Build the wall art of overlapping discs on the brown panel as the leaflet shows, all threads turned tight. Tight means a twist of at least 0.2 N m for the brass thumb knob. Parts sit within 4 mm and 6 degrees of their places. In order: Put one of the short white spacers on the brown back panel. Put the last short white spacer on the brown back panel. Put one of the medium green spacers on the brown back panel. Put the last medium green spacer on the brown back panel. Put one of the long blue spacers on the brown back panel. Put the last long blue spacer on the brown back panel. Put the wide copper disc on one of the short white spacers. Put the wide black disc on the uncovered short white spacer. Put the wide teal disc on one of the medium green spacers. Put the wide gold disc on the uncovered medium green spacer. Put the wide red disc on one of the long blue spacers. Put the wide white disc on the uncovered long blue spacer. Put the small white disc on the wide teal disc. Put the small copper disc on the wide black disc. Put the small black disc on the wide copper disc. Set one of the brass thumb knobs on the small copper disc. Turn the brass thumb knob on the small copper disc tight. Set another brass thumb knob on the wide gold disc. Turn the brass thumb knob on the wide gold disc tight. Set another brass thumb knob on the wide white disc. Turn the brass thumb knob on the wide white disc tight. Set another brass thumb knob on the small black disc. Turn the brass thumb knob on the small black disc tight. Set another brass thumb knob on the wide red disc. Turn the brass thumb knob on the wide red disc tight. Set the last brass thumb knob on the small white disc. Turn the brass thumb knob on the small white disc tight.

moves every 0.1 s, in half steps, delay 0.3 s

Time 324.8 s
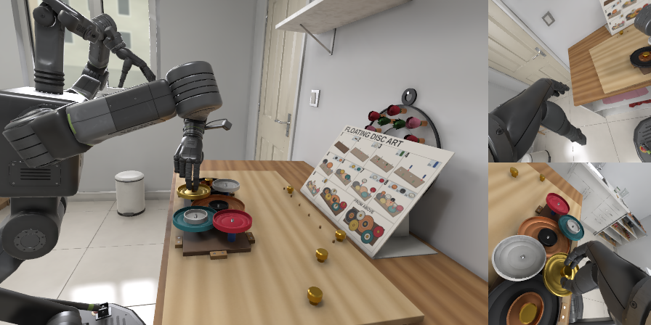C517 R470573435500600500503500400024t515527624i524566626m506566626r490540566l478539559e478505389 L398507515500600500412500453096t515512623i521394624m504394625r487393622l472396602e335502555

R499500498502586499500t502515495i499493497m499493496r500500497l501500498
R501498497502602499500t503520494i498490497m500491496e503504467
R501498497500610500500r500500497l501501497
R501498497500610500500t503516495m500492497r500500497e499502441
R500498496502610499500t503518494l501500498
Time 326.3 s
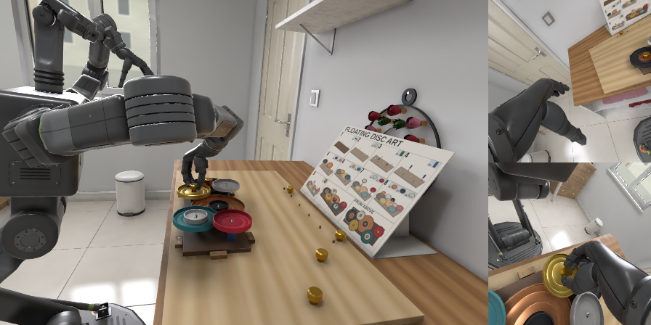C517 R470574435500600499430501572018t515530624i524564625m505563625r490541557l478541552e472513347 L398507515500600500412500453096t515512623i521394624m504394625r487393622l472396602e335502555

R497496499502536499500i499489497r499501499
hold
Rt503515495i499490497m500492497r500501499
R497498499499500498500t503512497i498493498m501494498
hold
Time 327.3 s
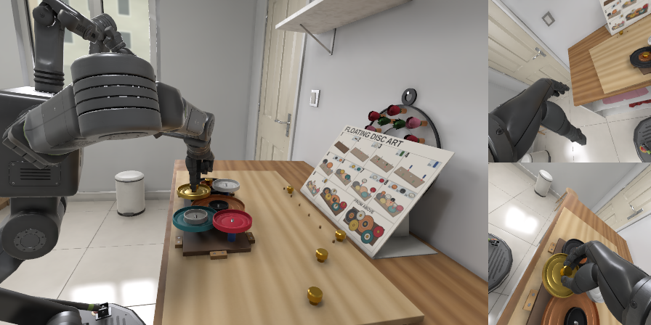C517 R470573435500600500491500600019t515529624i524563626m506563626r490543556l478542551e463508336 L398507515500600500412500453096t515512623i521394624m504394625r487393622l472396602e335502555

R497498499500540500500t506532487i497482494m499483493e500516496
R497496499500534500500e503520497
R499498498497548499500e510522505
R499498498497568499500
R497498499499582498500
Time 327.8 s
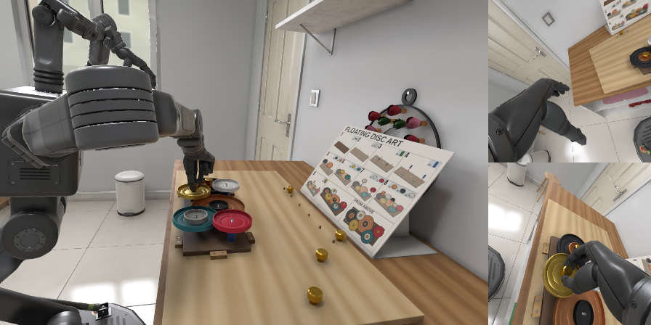C517 R470574435500600500519500598017t514531624i523563625m506563625r490543556l478542551e463512334 L398507514500600500412500453096t515512623i521394624m504394625r487393622l472396602e335502555

R497498499500584500500
R500498500500586500500t505531486i497481492
R500498500500586500500
R500498500497588499500e533454605
R499498498497584499500
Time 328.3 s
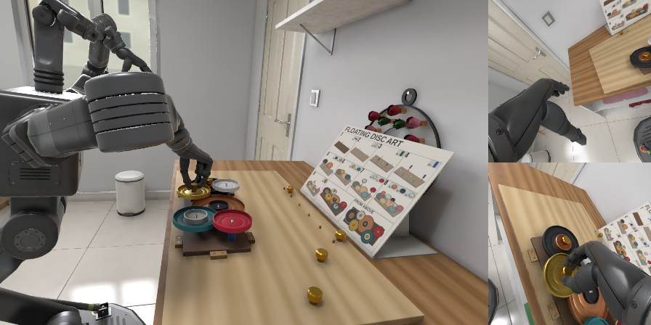C517 R469573435500600500569500572017t514531624i523563626m505563626r489543556l478542551e467512340 L398507515500600500412500453096t515512623i521394624m504394625r487393622l472396602e335502555

R499498498499566498500
R500498496500546500500t510532486i498483494
R500496496500532500500e499478539
R500496496498530501500e495470538
R499496496500530500500t513532486m501483492
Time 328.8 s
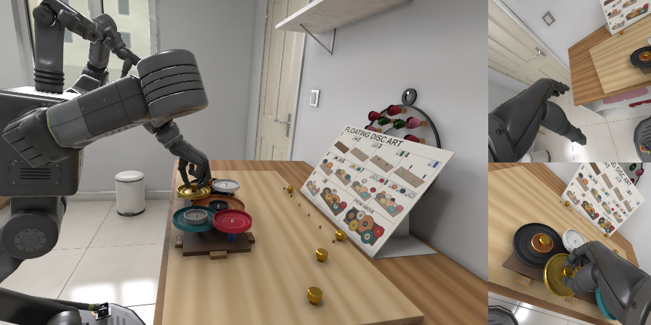C517 R469574435500600500599500510017t510531624i523562625m505563626r489543556l478542551e474503363 L398507515500600500412500453096t515512623i521394624m504394625r487393622l472396602e335502555

R499496496500530500500
R499498498500496500500
Rt515532486m498482491
hold
Ri495483493
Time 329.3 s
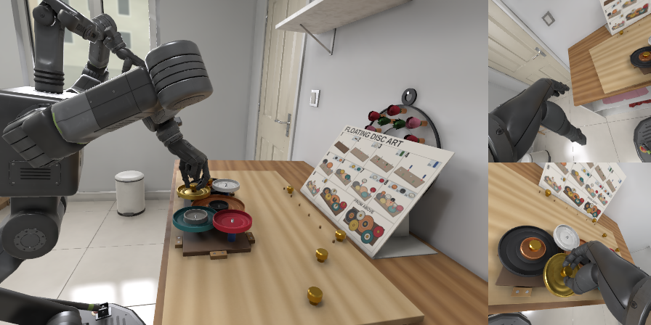C517 R469574435500600500599500483016t510531623i526561625m507563626r489543556l478542551e474499372 L398507515500600500412500453096t515512623i521394624m504394625r487393622l472396602e335502555

hold
Rt512526490i496486495m500486494
Rt505510497i499495498m500494498
Rt500499500i501500500m500501500
Ri500501500m500501500
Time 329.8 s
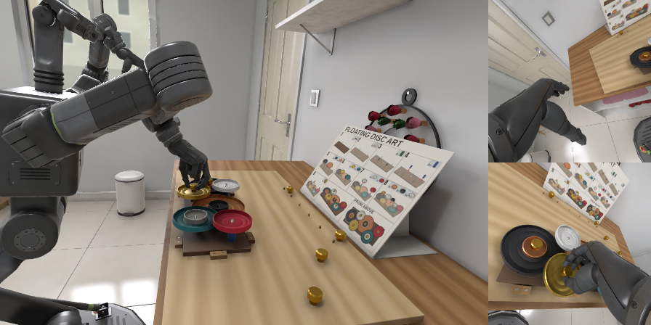C517 R469574435500600500600500490016t511531624i525561625m505563625r489543556l478542551e474499370 L398507515500600500412500453096t515512623i521394624m504394625r487393622l472396602e335502555

Rt501499500i500502500m500502500
Rt501498500i500503500m500502500
Rt501495500i500506500m500504500r500500501l500500501
Rt503495500i499507500m501505499r500500503l501498503
Rt503497500i498504500m501503499r500499503l501497504
Rt503499501m501501500r500498506l500499504
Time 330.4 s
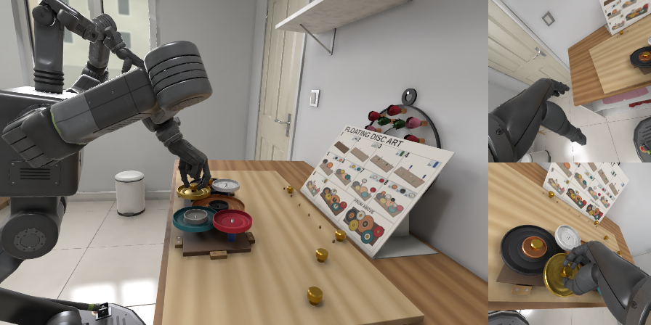C517 R469573435500600500599500490023t511528624i526564625m505566626r489543556l478542551e474499370 L398507515500600500412500453096t515512623i521394624m504394625r487393622l472396602e335502555

Rr500499504l500500502
R499496498m500499500r500500504l500500502
R501488497r500500502
R504470499r500500502l501500502
R510454505r500500502
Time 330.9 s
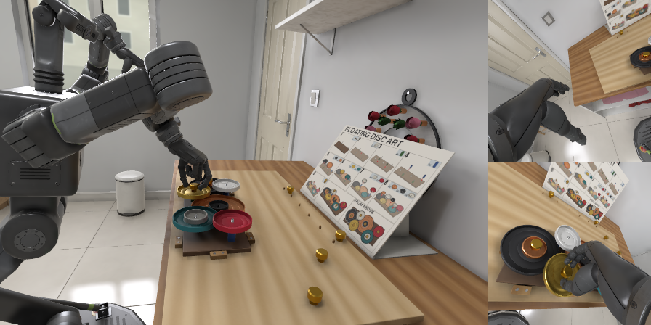C517 R469573435500600500599500490031t514524625i524569625m506570626r490541562l478540556e474499370 L398507515500600500412500453096t515512623i521394624m504394625r487393622l472396602e335502555

R539460520500496500500l501500502
R575476536500488500500e499502492
R597494543500484500500r500499501e506514498
R602498545500480500500l500499501e509518501
R605500546500478500500e513524506
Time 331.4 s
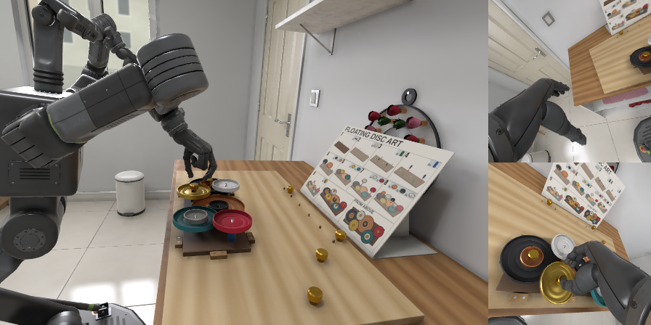C517 R475566438500600500600500492030t514524625i524569625m506569625r490541565l479540558e473497367 L397507515501600500412500453096t515512623i521394624m504394625r487393622l472396602e335502555

R603498547502476499500e512520508
R603498547502474499500e512520515
R600500546501474497500e512520521
R601500548501474497500e514524533
R603498547501474497500e513524536
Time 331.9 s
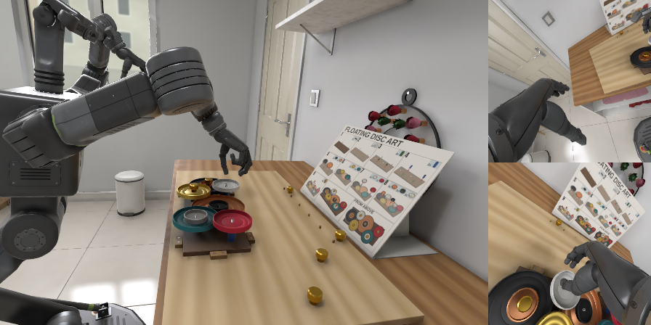C517 R501565450499600499599501510030t514524625i524569625m506569625r490540566l478539560e475501369 L398507515500600500412500453096t515512623i521394624m504394625r487393622l472396602e335502555

R603498547502476499500e515530546
R601500548502478499500e512528555
R601500548502478499500
R598502547501480497500
R586522541501486497500
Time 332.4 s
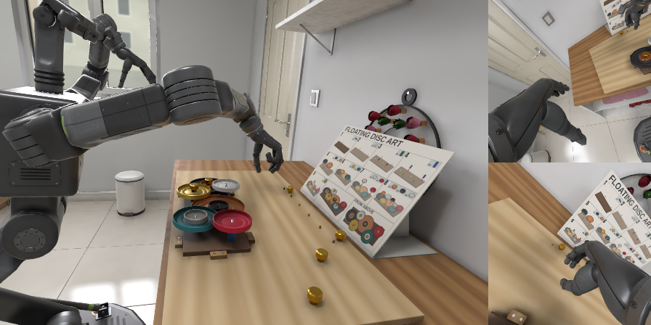C517 R527565462499600499595501532030t514524625i524569625m506569625r490540566l478539560e479507378 L398507515500600500412500453096t515512623i521394624m504394625r487393622l472396602e335502555

R570542534501492497500
R541552519t501500500
R515550507
R500532500
R497518499
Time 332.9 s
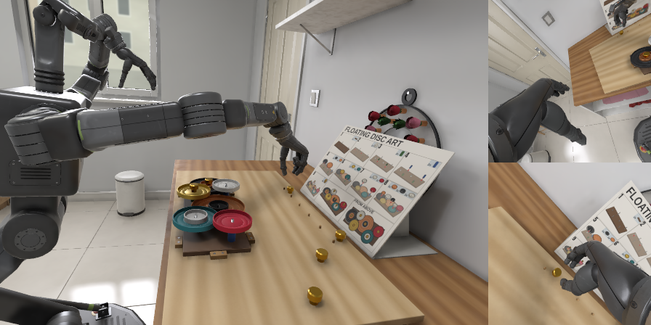C517 R549571472499600499590501544030t514524625i524569625m506569625r490540566l478539560e480518396 L398507515500600500412500453096t515512623i521394624m504394625r487393622l472396602e335501555

R499504498502500499500
hold
hold
hold
R497514499t500499500i500502500m500502500
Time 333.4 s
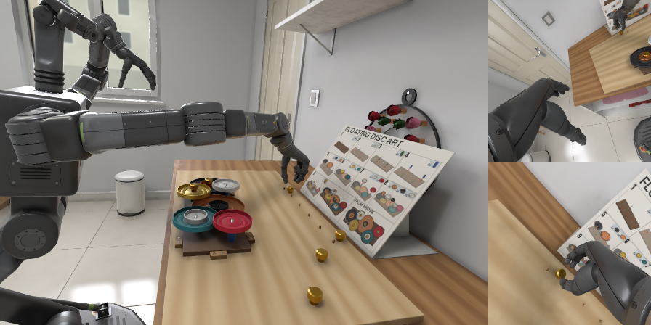C517 R550577473500600500590500544030t515524625i524569625m506569625r490540566l478539560e481523399 L398507515500600500412500453096t515512623i521394624m504394625r487393622l472396602e335501555

R497528499t500498500e501510504
R497534497m500502500e501510502
R499526498
R499516496
R499508498
R499500498
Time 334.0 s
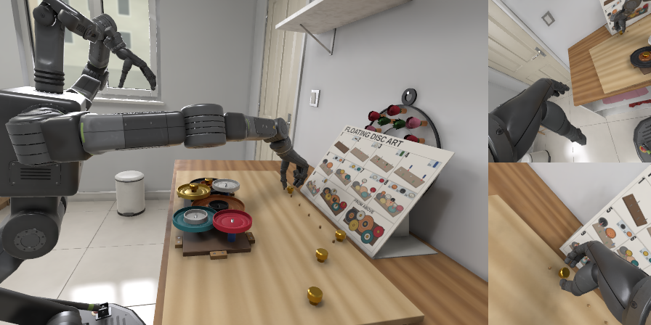C517 R549582473500600500590500544034t515522625i524571625m506571625r490540566l478539560e481525399 L398507515500600500412500453096t515512623i521394624m504394625r487393622l472396602e335502555

hold
hold
Rt500505500i500497500m500497500
Rt500507500i500495500m500495500
Ri500495500m500495500
Rt500506500i500495500m500495500
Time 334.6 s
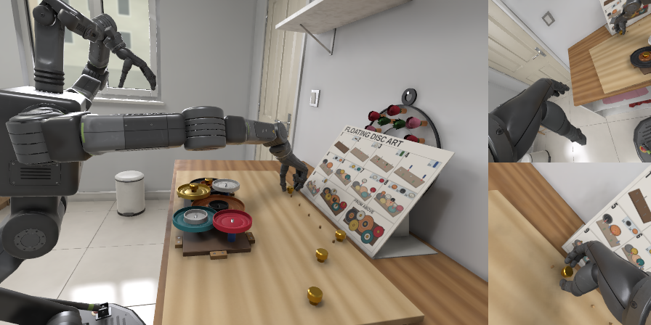C517 R549585473500600500590500544034t515522625i524571625m506571625r490540566l478539560e481526399 L398507515500600500412500453096t515512623i521394624m504394625r487393622l472396602e335501555

Rt500503500i500495500m500495500
Rt500500499i500495500m500495500
Rt500503499i499499500m500499500
Rt501509498i499498499m500498499r500500499l501501499
Rt501516496i499496498m500496497r500500497l501501498
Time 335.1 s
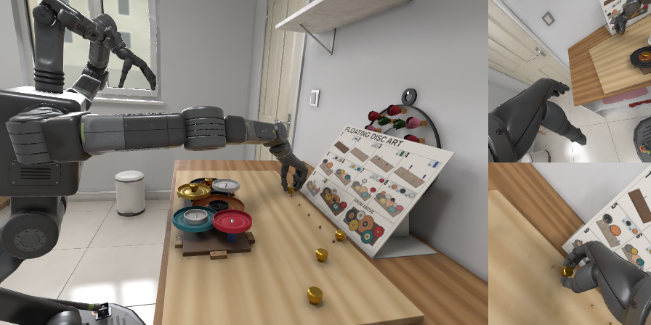C517 R549585473500600500590500544021t515529625i524565626m506565626r490540566l478539560e481526399 L398507515500600500412500453096t515512623i521394624m504394625r487393622l472396602e335501555

Rt501518495i499493498m500493497l501500497
Rt501516496r500500497l501500497
Rt501515496r500500497
Rr500500497l501500498
Rr500500497l500500498
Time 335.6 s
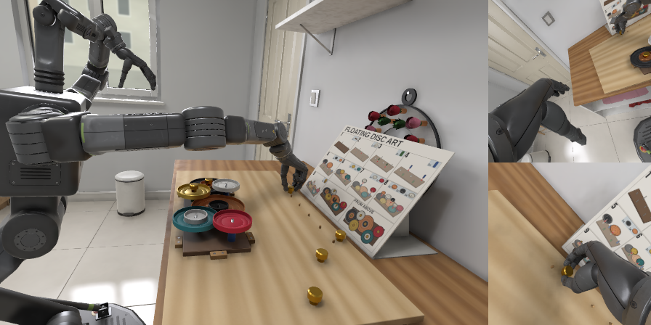C517 R549585473500600500590500544019t515531624i524564625m506565625r490540564l479539558e481526399 L398507515500600500412500453096t515512623i521394624m504394625r487393622l472396602e335501555

hold
Rr500501497l500500498
hold
Rr500501498l500501498
hold
R499482498
R497456497m499492497r500501499l500501499
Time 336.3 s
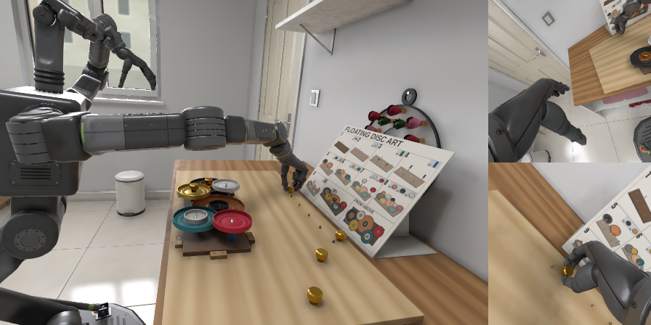C517 R549585473500600500590500544019t515531625i524564626m506565625r490540558l479539553e481526399 L398507515500600500412500453096t515512623i521394624m504394625r487393622l472396602e335501555

R491426493
R477402485
R458402473m500492497r500501499l500501499e495434453
R435420462
R415450450
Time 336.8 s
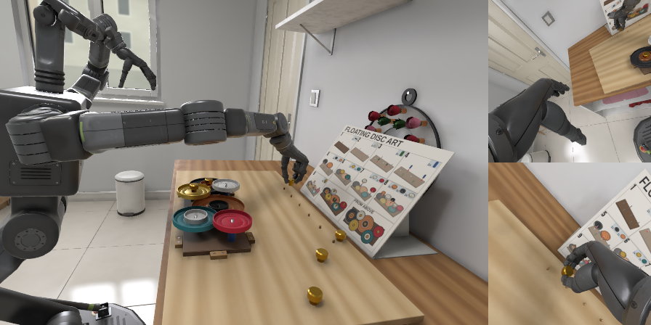C517 R548575472500600500590500544019t515531625i524564626m506565625r490542557l478541551e481522398 L398507515500600500412500453096t515512623i521394624m504394625r487393622l472396602e335501555

R404474444
R404492442501492502500e486476405
R410500446499476503500
R426500457499452503500
R448500470499426503500
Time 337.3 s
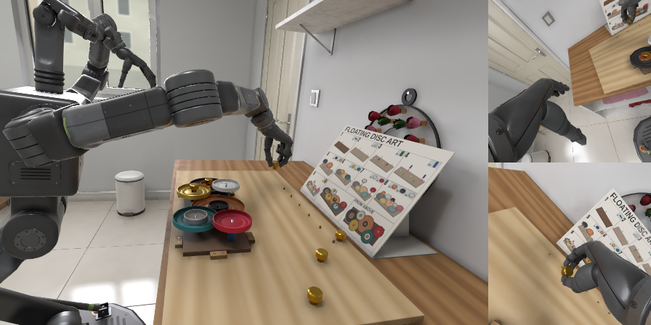C517 R529560462501600500590499544019t515531625i524564626m506565625r490542556l478542550e479509379 L398507515500600500412500453096t515512623i521394624m504394625r487393622l472396602e335502555

R467500480499410503500
R475500486500404500500
R479498489502404499500e510562486
R478498487501400502500e515570507
R477500485501394502500e517554528
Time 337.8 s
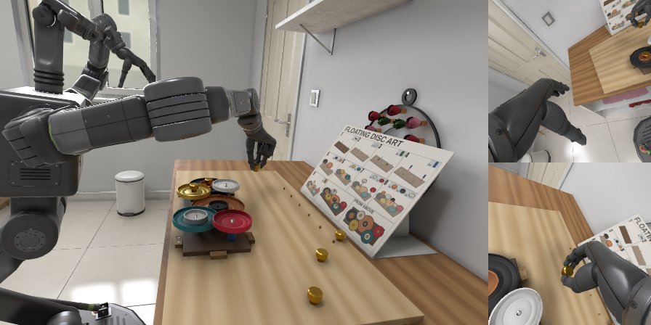C517 R515560453500600499553501585019t515531625i524564626m506565625r490542556l478542550e477512360 L398507515500600500412500453096t515512623i521394624m504394625r487393622l472396602e335502555

R475500486501388502500
R476498488501388502500
R476500488501388502500
R476500488501388502500e512496589
R476500488498388501500e508486595
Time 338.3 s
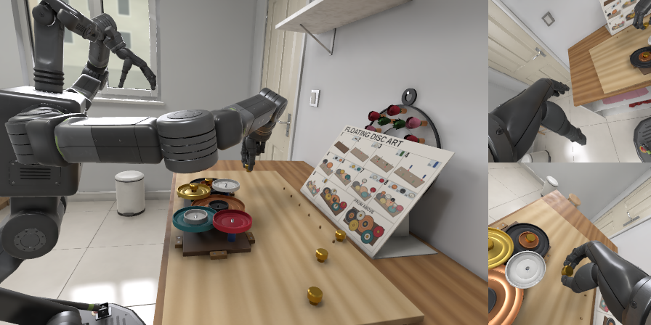C517 R509560450501600500465501594019t515531625i524564626m506565625r490542556l478542550e480525363 L398507514500600500412500453096t515512623i521394624m504394625r487393622l472396602e335501555

R476498488498390501500e499486590
R477500489498402501500e496486576
R479500491498416501500e490456559
R482500492497428499500e483430547
R482498487499424498500e476410545
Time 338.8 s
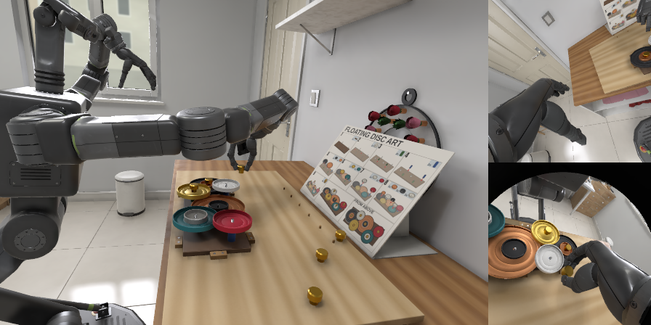C517 R504561447500600501403500524019t515531625i524564626m506565625r490542556l478542550e483525384 L398507515500600500412500453096t515512623i521394624m504394625r487393622l472396602e335502555

R480500486500414500500e468416546
R475500484498406501500e470430539
R472504483498398501500e477452519
R472508483500410500500e487468500
R477520483500440500500
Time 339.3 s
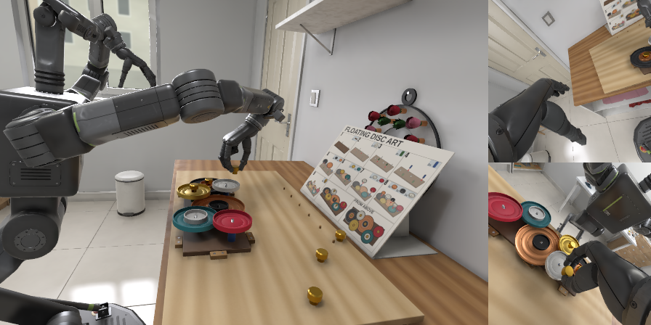C517 R499561444500600501411501454019t515531625i524564626m506565625r490542556l478542550e478508396 L398507515500600500412500453096t515512623i521394624m504394625r487393622l472396602e335502555

R485522488500470500500
R493518494
R497510497
hold
hold
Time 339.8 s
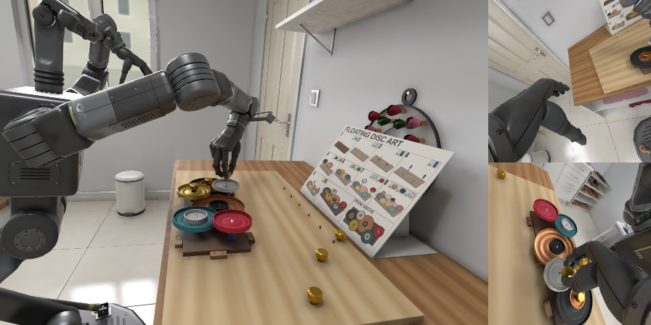C517 R493565441500600500449501414019t515531625i524564626m506565625r490542556l478542550e475501397 L398507515500600500412500453096t515512623i521394624m504394625r487393622l472396602e335502555

hold
R499500496
R500504496
R500504496
hold
Rt500514496r499501500
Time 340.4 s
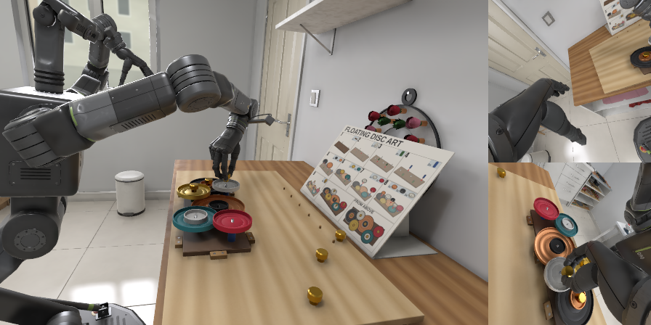C517 R493566441500600500449500414019t515531625i524564626m506565625r490542556l478542550e475502396 L398507515500600500412500453096t515512623i521394624m504394625r487393622l472396602e335502555

hold
hold
R499498496
R499500496
R499502496
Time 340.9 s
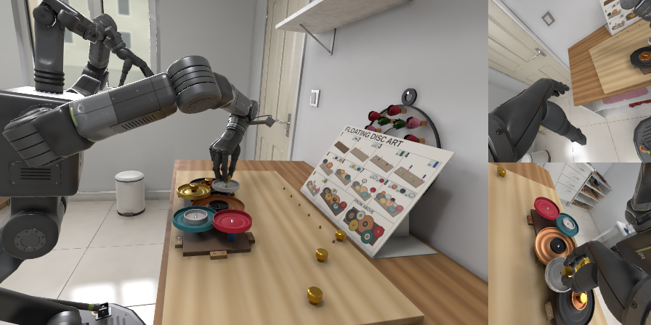C517 R493567441500600500449500414019t514531625i524564626m506565625r490543556l478542550e476502396 L398507515500600500412500453096t515512623i521394624m504394625r487393622l472396602e335502555

R499506496
R499510496
R499508496
hold
hold
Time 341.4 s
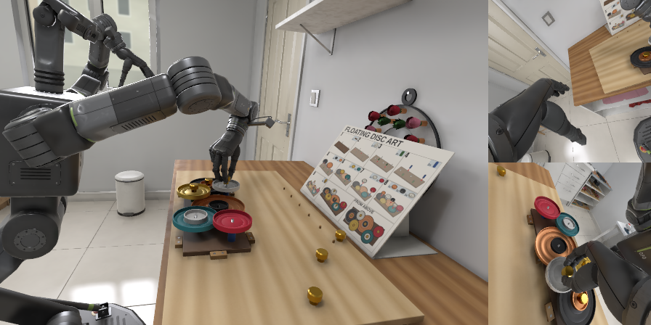C517 R493568441500600500449500414019t514531625i524564626m506565625r489543556l478542550e476503396 L398507515500600500412500453096t515512623i521394624m504394625r487393622l472396602e335502555

R497500497500510500500t502519494i499491497m500491496
R497500497500526500500t503520493m500490496e501500502
R499500496501548502500t503521493
R499498496500570500500
R499498496500590500500
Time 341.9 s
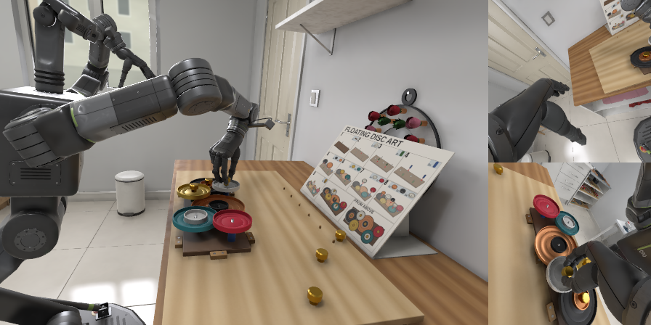C517 R493569441500600500445500417018t514530625i524562625m506564625r489543556l478542550e476504396 L398507515500600500412500453096t515512623i521394624m504394625r487393622l472396602e335502555

R499498496500602500500
R499498496502608499500e515526426
R499500496502610499500e513538403
R499500496503610501500e507542393
R499498498503610501500
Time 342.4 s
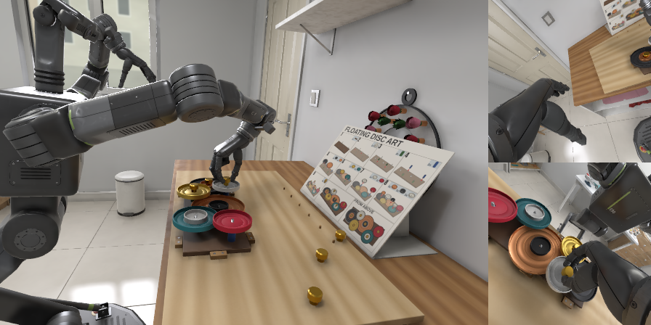C517 R493569441500600499404500472018t514530625i524562625m506564625r489543556l478542550e478507389 L398507515500600500412500453096t515512623i521394624m504394625r487393622l472396602e335502555

R499498498500610500500
R499498498500612500500
R499498498502612499500e464484404
R499498498501610497500
R499498498501602497500e459462436
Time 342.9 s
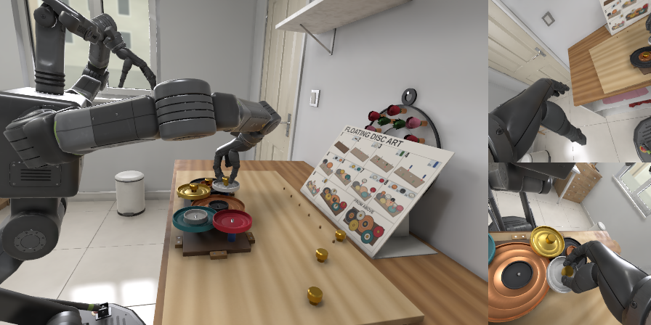C517 R493569440500600499423501563018t514531624i525562625m506564625r489543556l478542550e478513364 L398507515500600500412500453096t515512623i521394624m504394625r487393622l472396602e335502555

R499498498502596499500
R499498498502584499500e464444479
R499498498501570497500
R501498497499562498500e468424518
R501498497500560500500e473430525
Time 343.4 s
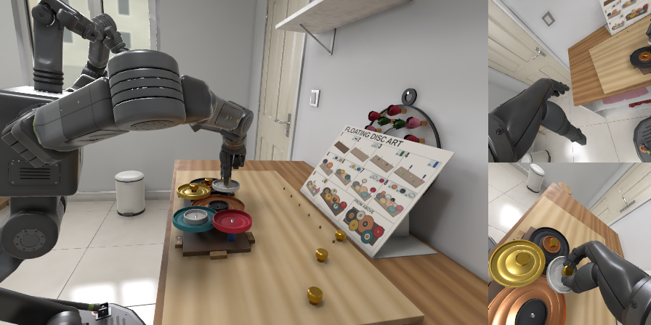C517 R493569440499600500502500600018t514531624i525563625m506564625r489543556l478542550e469506346 L398507515500600500412500453096t515512623i521394624m504394625r487393622l472396602e335501555

R499498498500560500500e482452526
R499498498500562500500e494480517
R501498497500562500500t503520494i498490497e507502514
R501498497498572501500e521518518
R499498498498590501500e537530535
